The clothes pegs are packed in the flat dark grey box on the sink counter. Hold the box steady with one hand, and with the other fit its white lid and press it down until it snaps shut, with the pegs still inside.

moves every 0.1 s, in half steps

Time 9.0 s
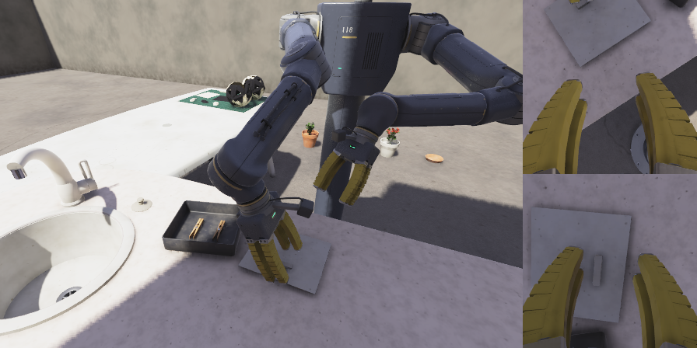C531 R512613351540592493459511409065e525528427 L545600396455582464438500579065e657545423

R504534498
R506528499
R503518500
R500514500
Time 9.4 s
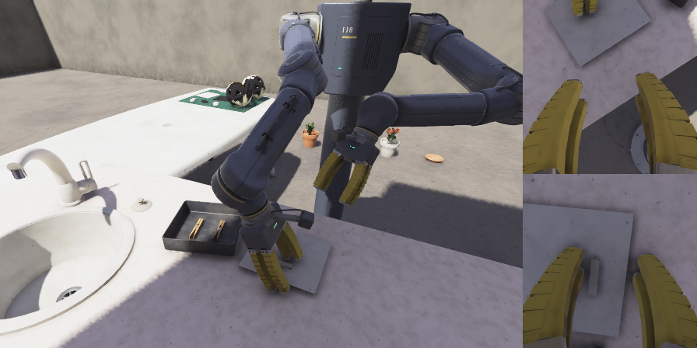C531 R513619351540592492460510409066e524533428 L545600396455582464438500579065e658545423

hold
hold
R502508501500502500479
hold
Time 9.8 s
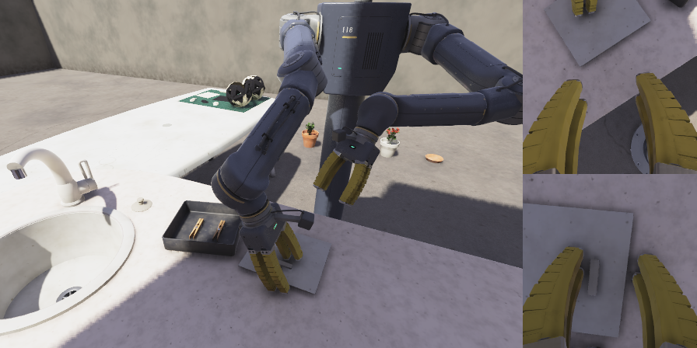C531 R513619351539592492459510409065e524533428 L545599396455582464438500579065e658545423

hold
R500508500
hold
hold
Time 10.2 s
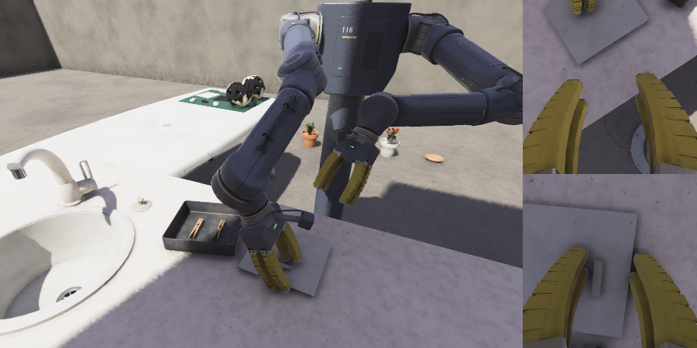C531 R512619351539592492459510409053e524533428 L545599396455582464438500579065e657545423

hold
hold
R502510501500500500500 L500500500
R502510501500500500497
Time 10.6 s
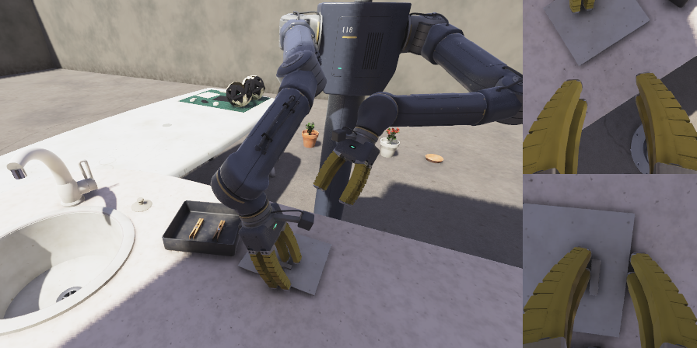C531 R512619351539592492459510409048e523533428 L545599396455582464438500579065e657545423

hold
hold
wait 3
R502488501 L482504501
R499464502 L461506506
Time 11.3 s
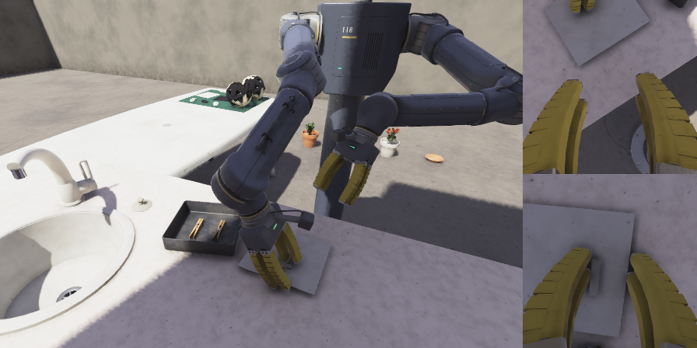C531 R512619351539592493459510409048e524533428 L545599396455582464438500579065e656545423

R486432502500494500497 L442510511501500498500
R469416504500488500500 L432512511
R447422508500486500500 L422514511
R432438511500486500500 L422514511
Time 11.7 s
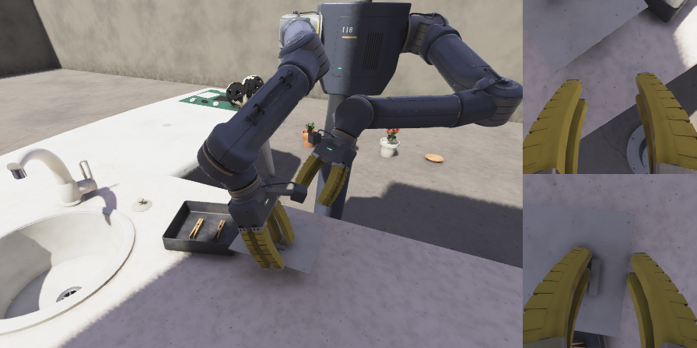C531 R506603352540592494465509407048e523522427 L529602398455582465438500579065e642546423

R416458515500486500500 L423516510
R408476519500486500500 L423516510
R405492524501486498500 L423516510
R406504529501486498500 L424518511
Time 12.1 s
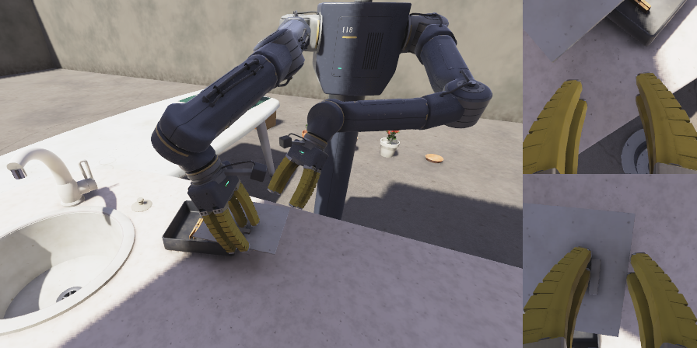C531 R488597355540592499475509404047e506522429 L513606400455582465438500579065e625548426

R409514534500486500500 L427520508
R416520539500486500500 L425522506
R430524540500488500500 L425524504
R443526540500490500500 L428528503
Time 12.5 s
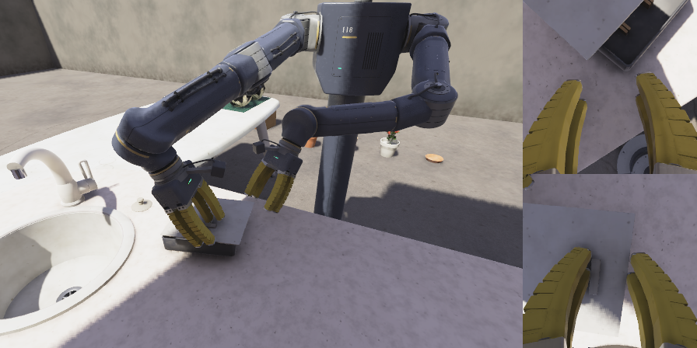C531 R470601363540591503485510402047e489528434 L496611401455582465438500579065e608551432

R463520532 L443530500
R475516526 L459528494
R490508513 L474524491
Re500492500 L486518492
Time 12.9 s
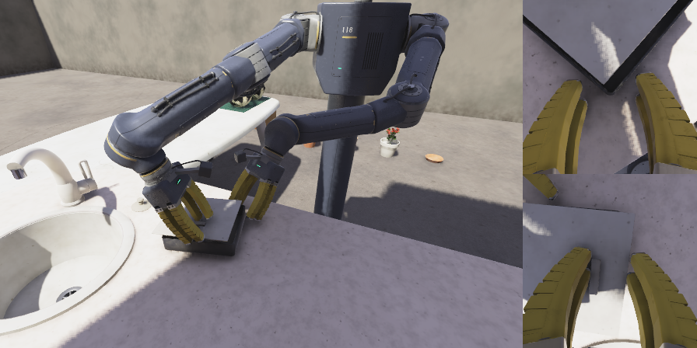C531 R464604369540591504487510401047e489528434 L487617401455582465438500579065e596553438

R500500500 L494510495
L498504499
hold
L501500498500500500481
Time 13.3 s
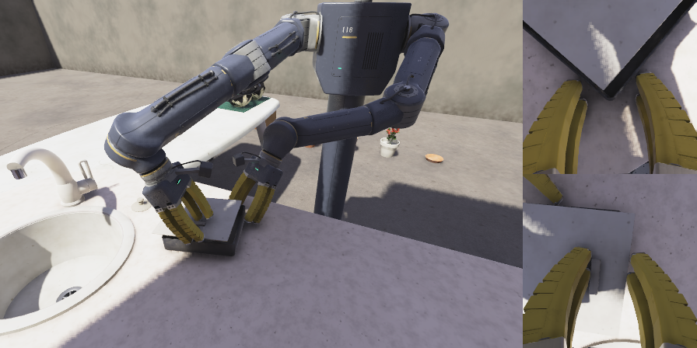C531 R464604369540592504487510401047e488528434 L486618400455582465438500579065e595554439

hold
hold
hold
hold
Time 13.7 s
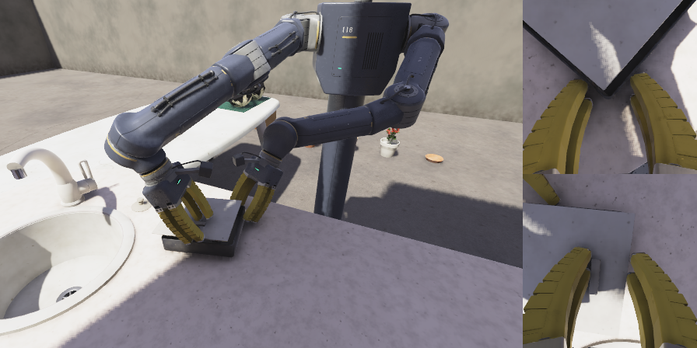C531 R464604369540592504487510401047e488528434 L486618400455582465438500579047e595554439

hold
hold
hold
R496506499500498503500
R494512501500498507500
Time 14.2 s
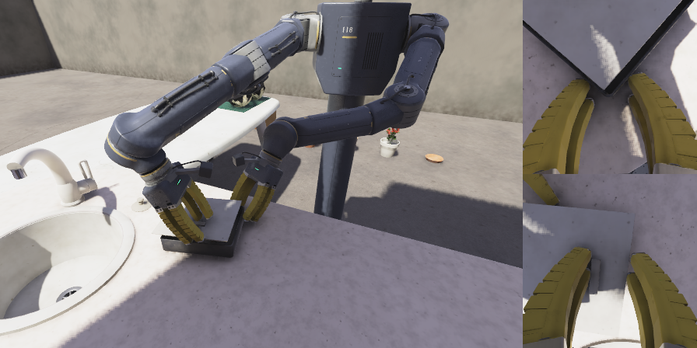C531 R464604369539592504488510401047e488528435 L486618400455582465438500579047e595554439

R501516506
R514512508498500503500 L498500499
R514510511
R514506511499500502500
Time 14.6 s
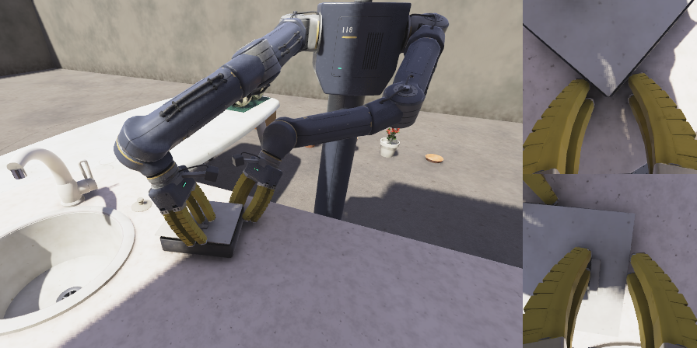C531 R465607370537593503488508401047e496526432 L486618400455582465438500579047e595554439

R508504509
R506504505503500500500
R502508504504500498500
R500512503504500495500 L498500499500500500495
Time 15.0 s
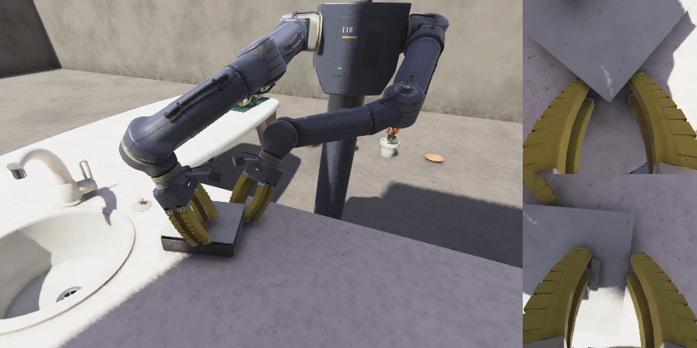C531 R466608371537593504488509401048e498526431 L486618400455582465438500579047e595554439

R500512503501500496500
R500512503498500499500 L498500496
R502514501494500501500
R502520501492500501500
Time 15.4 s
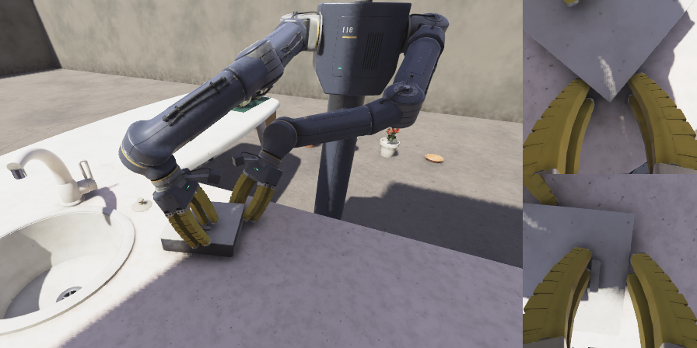C531 R466610371538592502488508401048e497527431 L486618400455582465439500579046e595554439

R502526501492500501500 L496500495
R500530503490498500500
R500534503488498499500
R500536503
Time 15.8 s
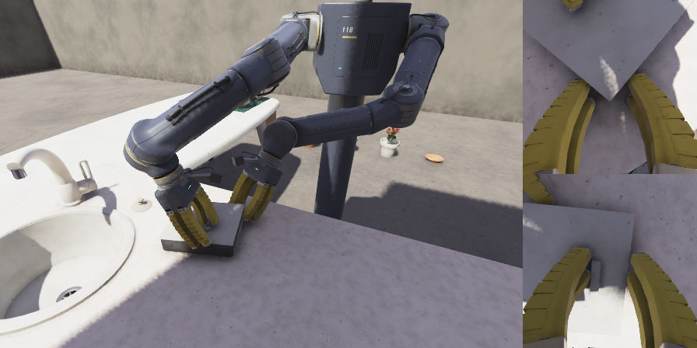C531 R466610371537593498487503401048e501526430 L486618400455582465439500579045e595554439

R500536503493498500500
hold
hold
R500524503504498495500 L501500496
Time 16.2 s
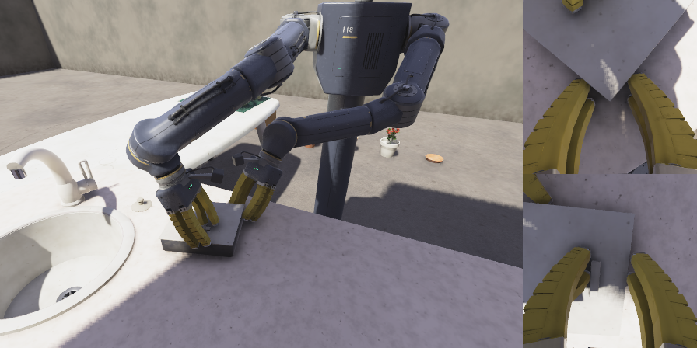C531 R466611371536593496487501401048e503526430 L486618400455582465438500579045e595554439

R502512501509498494500 L502500497
R502504501509500494500 L501502496500500500503
R502496501510502497500
R502490501507502498500 L500500497
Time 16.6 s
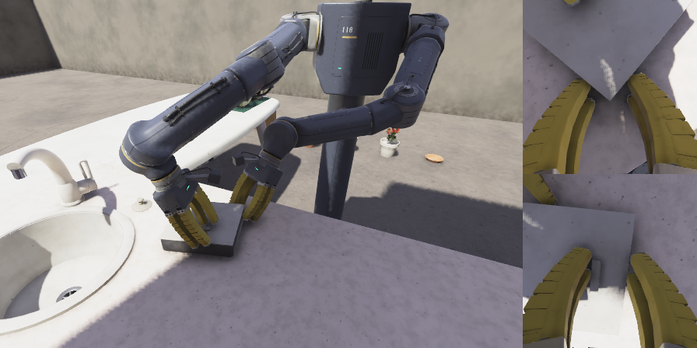C531 R466610371538592503488508401047e497527432 L486618400455582465439500579044e595554439

R502488501504500498500
R502490501
hold
L501500498
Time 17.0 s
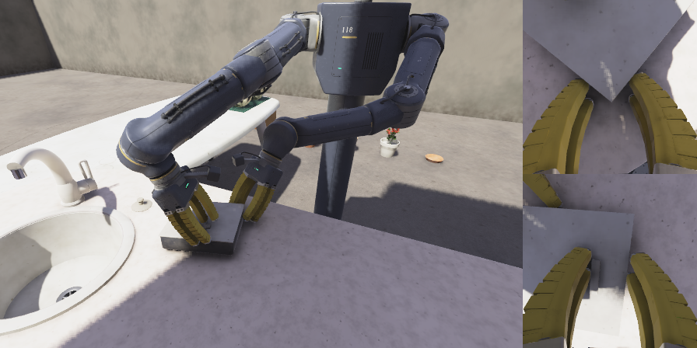C531 R466608371539592505488510401047e496527432 L486618400455582465439500579048e595554439

hold
L500500497500498500497
hold
hold
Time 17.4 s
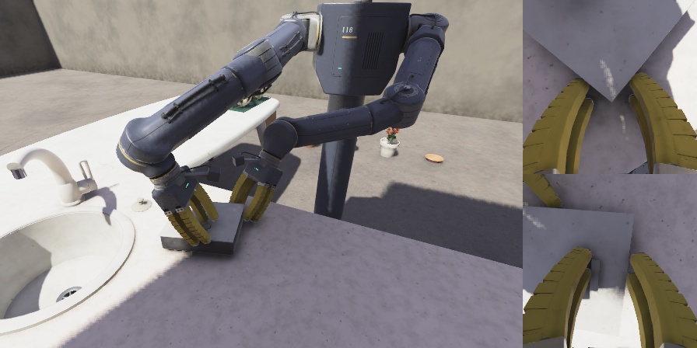C531 R466608371539592505488510401047e496527432 L486618400455582465438500579048e595554439

hold
R499508502
R499514502500500500514 L501500498500500500517
hold
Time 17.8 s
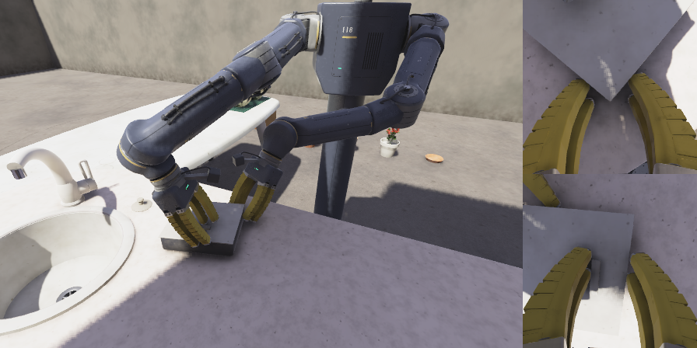C531 R466609371539592505488510401047e495528432 L486618400455582465439500579047e595554439

R502504501
hold
hold
hold
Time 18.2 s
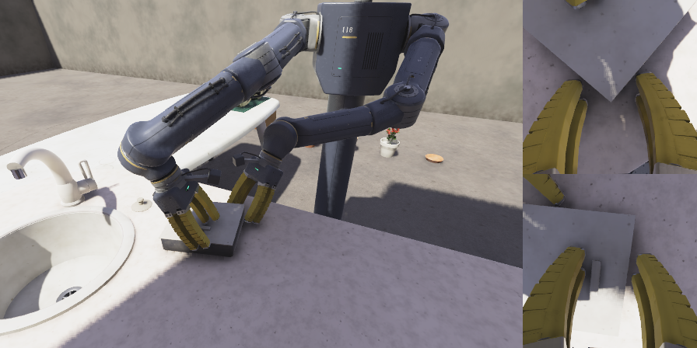C531 R466610372539592505488510401062e496528432 L486618400455582465439500579064e595554439

R498498499 L500498500
R497484500 L505486504
R493464502500500500528 L513472510500500500525
R488434506 L525450516
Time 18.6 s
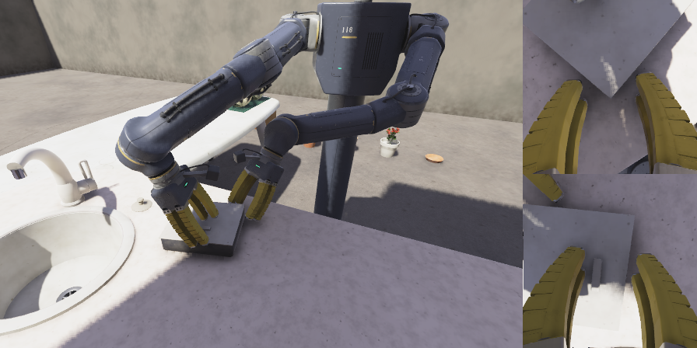C531 R466606372539592505488510401062e496525431 L487615401455582465438500579064e597553437

R483412512 L536436525
R480402520 L544430531
R480404527e510418497 L549432534
R480418527 L551436536
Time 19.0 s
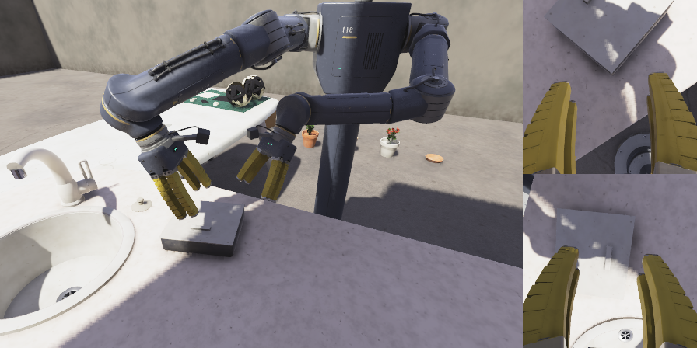C531 R462587376538592504488510401082e499509430 L496601407455582465438500579090e609546430

R484430525 L552440537e550470473
R487448520 L548448533e543474480
R491464516 L541456528
R496482509 L532468521
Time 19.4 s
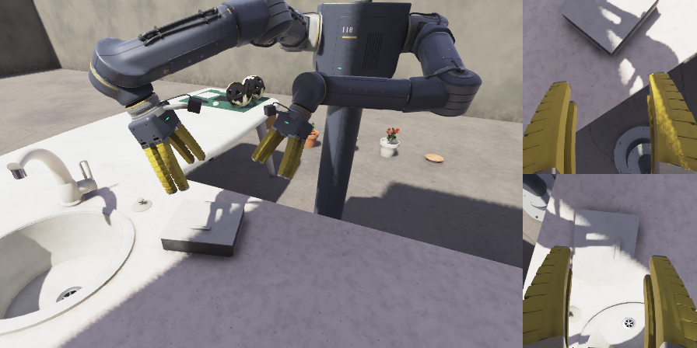C531 R459575380539592504488510401090e500500431 L506589414455582465438500579090e618540425

L524478515
L511488508
hold
hold
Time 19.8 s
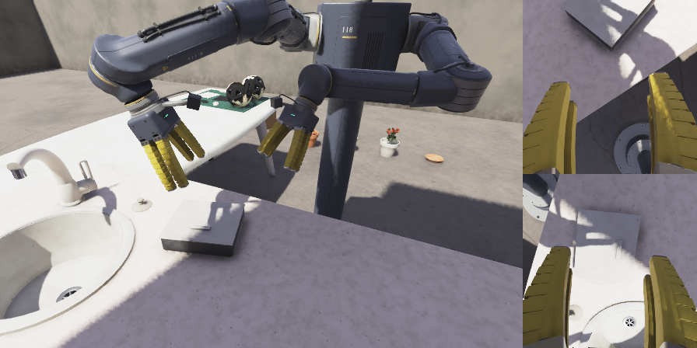C531 R459574380539592505488510401090e501499431 L509586416455582465438500579090e621538424

hold
L502500501
hold
hold
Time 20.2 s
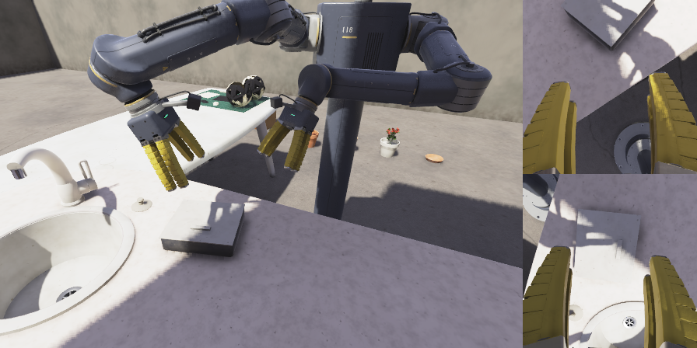C531 R459574380539592505488510401090e500499431 L509586416455582465438500579090e621538424

hold
hold
hold
hold
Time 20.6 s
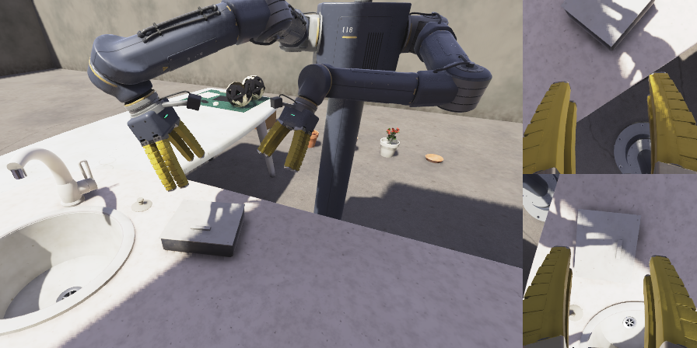C531 R459574380539592505488510401090e500499431 L509586416455582465438500579090e621538424

hold
hold
hold
hold
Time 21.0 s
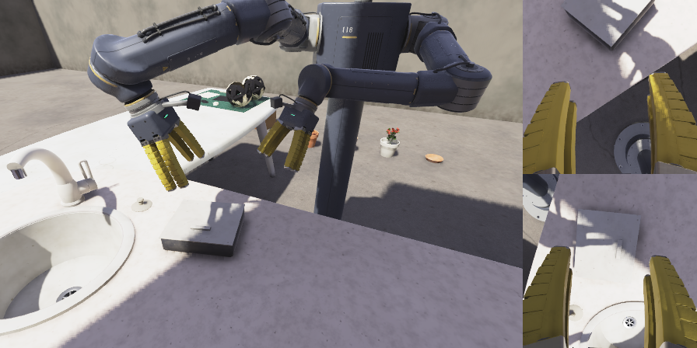C531 R458574380539592505488510401090e500499431 L509586416455582465438500579090e621538424

done
